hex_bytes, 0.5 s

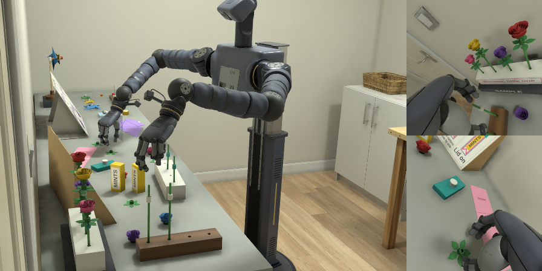R -397 675 2102, 0 100 0, -58 0 -82, 41, tips 15 19 125, 24 74 126, 6 74 125, -10 40 66, -21 39 59. L -134 478 1291, -3 100 -3, 56 4 83, 48, tips 15 -15 125, 24 -78 125, 6 -78 126, -10 -40 66, -21 -39 60. Base. Camera 732, 1 29 96, 100 -2 0

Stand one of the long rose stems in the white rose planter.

80080080080080080094F8008008008008008008008008008008008008008008006F365287477D803767816800800800800800800800800800800800800800800800800800800
